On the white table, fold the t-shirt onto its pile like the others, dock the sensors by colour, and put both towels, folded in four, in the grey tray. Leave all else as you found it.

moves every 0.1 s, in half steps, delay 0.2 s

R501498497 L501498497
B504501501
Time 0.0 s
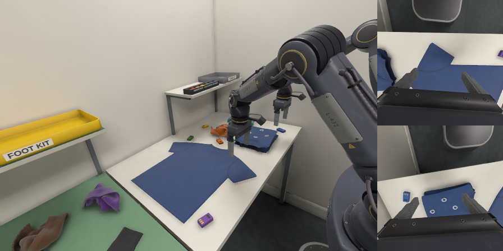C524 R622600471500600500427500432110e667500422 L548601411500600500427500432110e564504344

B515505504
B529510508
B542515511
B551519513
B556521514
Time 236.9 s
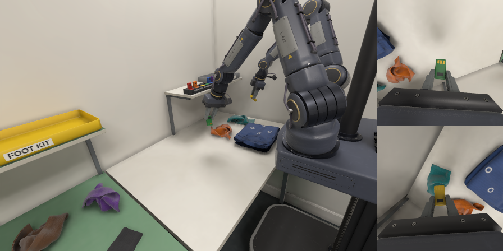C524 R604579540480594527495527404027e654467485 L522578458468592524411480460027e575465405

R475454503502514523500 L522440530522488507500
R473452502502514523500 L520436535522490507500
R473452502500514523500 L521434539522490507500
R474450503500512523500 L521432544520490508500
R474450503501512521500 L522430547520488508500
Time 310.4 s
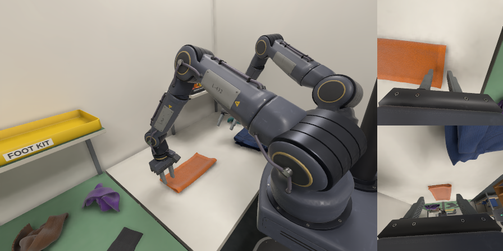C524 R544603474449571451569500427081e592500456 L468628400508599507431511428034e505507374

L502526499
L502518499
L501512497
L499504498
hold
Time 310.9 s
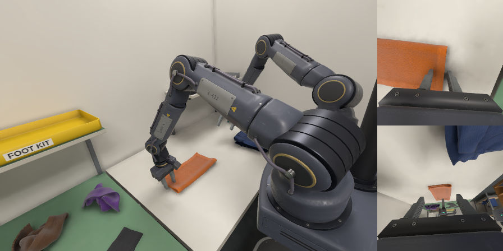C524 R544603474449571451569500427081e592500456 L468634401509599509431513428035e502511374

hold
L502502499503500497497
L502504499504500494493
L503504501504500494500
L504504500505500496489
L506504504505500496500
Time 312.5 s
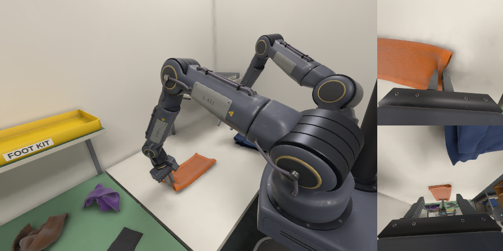C524 R544603474449571451569500427081e592500456 L470634402517597518433524430009e496512369

hold
hold
L503498497
L504492499499500498500
L504480500503500497500e504492500
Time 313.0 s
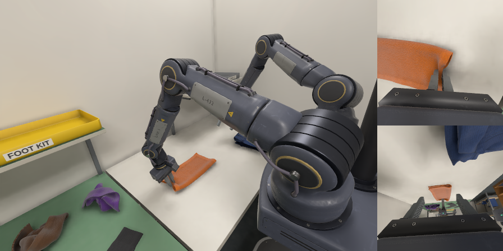C524 R544603474449571451569500427081e592500456 L470634402517597518433525430009e496511369

L505468502504500494500e504482494
L508460505506500493500
L512458508
L513456512
L518458513498500501500
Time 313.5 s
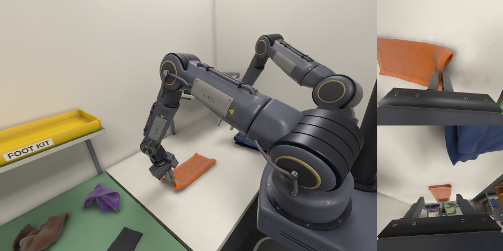C524 R544603474449571451569500427081e592500456 L471628404521596521434529431008e497506367

L522460518497500503500
L523464521498500505500
L524468523495502504500
L525472523495502504500
L526474524494500507500
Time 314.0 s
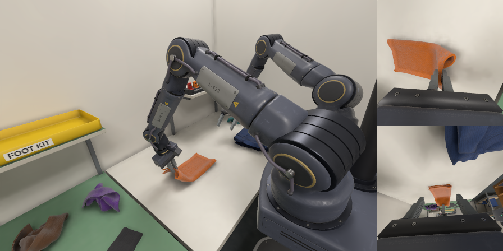C524 R544603474449571451569500427081e592500456 L476618408518596519434527430008e505499369

L526478524493500509500
L527480526489500511500
L529482527489500511500
L532484529489500511500
L531486527489500511500
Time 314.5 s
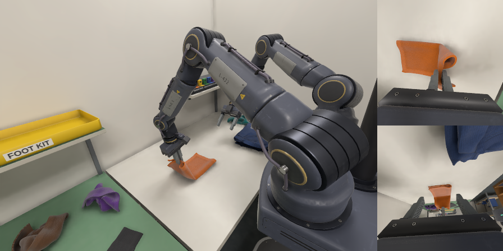C524 R544603474449571451569500427081e592500456 L483612415512599512432517429008e518495376

L529490527488500513500
L529494527488500513500e562520535
L528498528488500513500e561524533
L527500526487500511500e556528530
L526504524487500511500e551532528
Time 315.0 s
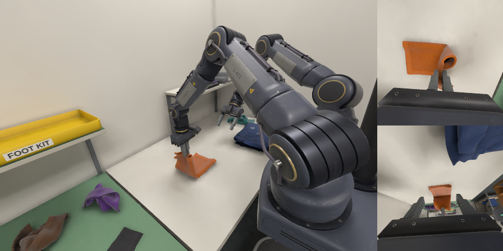C524 R544603474449571451569500427081e592501456 L491610424500600500431500427008e534498384

L527506522488502513500
L525508521490502512500
L522506519491500510500
L513506512494500507500
L509504507495500504500
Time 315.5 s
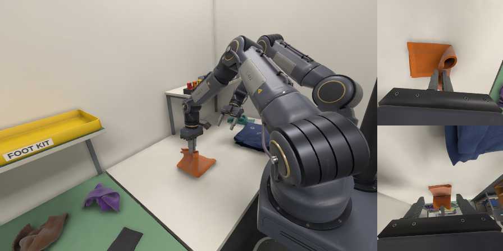C524 R544603474449571451569500427081e592500456 L497611430491599490431487429008e546506390

hold
hold
hold
hold
hold
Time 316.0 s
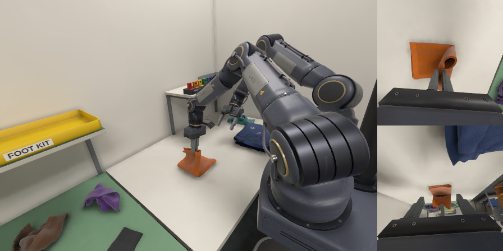C524 R544603474449571451569500427081e592500456 L499612432488598487432482429008e548508391

L502500499
L505502502499500503500
L512506508495500504500
L516508513492500507500
L519512516491500510500
L522516518489502511500
L521520516489502511500
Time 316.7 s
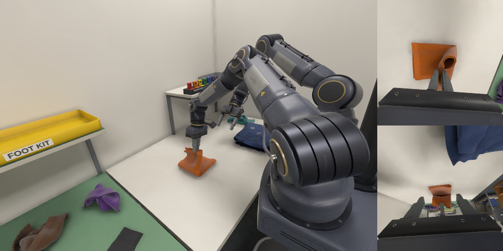C524 R544603474449571451569500427081e592500456 L501614434485597483433477429008e551514393

L519522516491500510500
L516522515491500510500
L516524513491500510500
L515528511489500511500
L513530512491500510500
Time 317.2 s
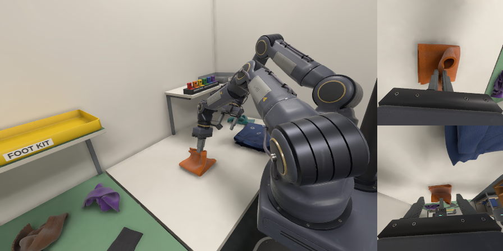C524 R544603474449571451569500427081e592500456 L506620439476593474435464433008e556526396

L511528511493500509500
L507522506494500507500
L505516502495500504500
L504512500
hold
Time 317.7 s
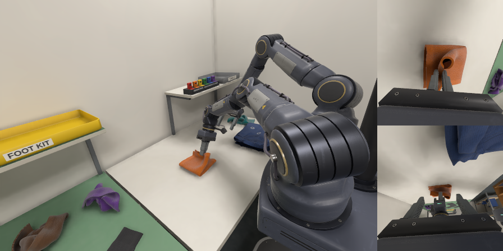C524 R544603474449571451569500427081e592500456 L509627442469589467439454436008e555539397

L501500497500502500500
hold
hold
hold
L502500499
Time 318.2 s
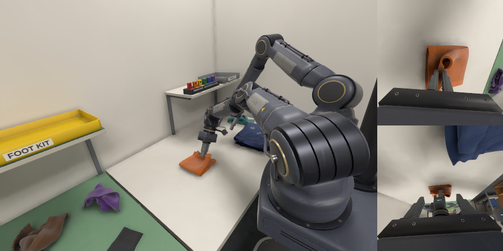C524 R544603474449571451569500427081e592500456 L509628442468588466439453436008e555540397

L505500502
L506502504
L506502504500498500524
L505500502502498499500
L505498502
L504496500
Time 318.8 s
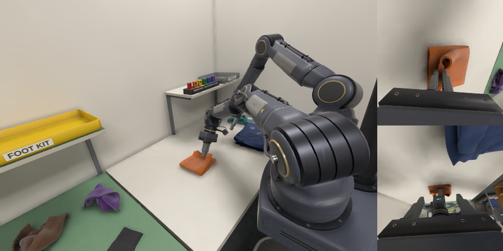C524 R544603474449571451569500427081e592500456 L511629444468589466439453436008e554542397

L503498497501500497500
hold
hold
L502498499502500499500
L503498501504500499500
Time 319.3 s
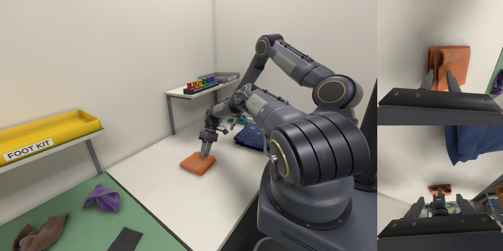C524 R544603474449571451569500427081e592500456 L511628444469589467439455435032e554541397

L506500504507500495500
L511500507509500490500
L515498511512500487500
L516498515514502486500
L520498518514500486500
